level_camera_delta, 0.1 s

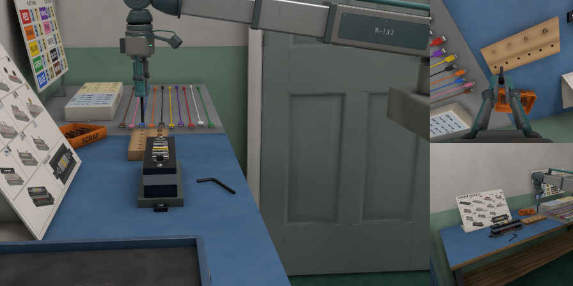R -180 235 1404, 0 100 0, -26 0 -97, 11. Base. Camera 1217, 0 25 97, 100 0 0

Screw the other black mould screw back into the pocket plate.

R513490450500431500489 B500500500
